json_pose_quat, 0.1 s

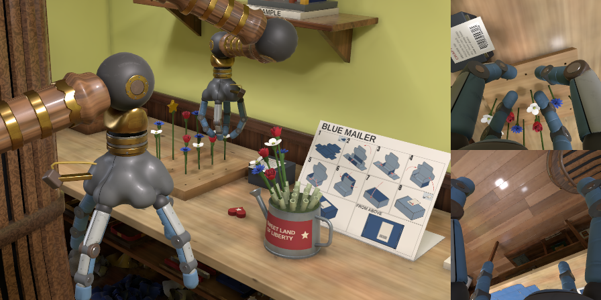R 497 -232 327, 0 0 -100, 0 100 0, 195, tips 0 -110 179, 109 0 179, 0 109 179, -109 0 179. L 104 751 193, 6 -7 -100, 29 -95 8, 47, tips 0 33 179, 33 0 178, 0 -34 179, -34 0 179. Camera 1037 -911 816, -46 82 -34, 87 49 2
{"right": {"position": [0.497, -0.232, 0.327], "rotation": [0.001, 0.000, -1.000, 0.001], "gripper": 0.195, "thumb": [0.000, -0.110, 0.179], "index": [0.109, 0.000, 0.179], "middle": [0.000, 0.109, 0.179], "ring": [-0.109, 0.000, 0.179]}, "left": {"position": [0.104, 0.751, 0.193], "rotation": [0.037, 0.988, 0.146, 0.025], "gripper": 0.047, "thumb": [0.000, 0.033, 0.179], "index": [0.033, 0.000, 0.178], "middle": [0.000, -0.034, 0.179], "ring": [-0.034, 0.000, 0.179]}}

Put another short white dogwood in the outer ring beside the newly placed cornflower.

{"left": {"position": [0.055, 0.765, 0.184], "rotation": [0.018, 0.987, 0.159, 0.009], "thumb": [0.000, 0.033, 0.178], "index": [0.034, 0.000, 0.178]}}
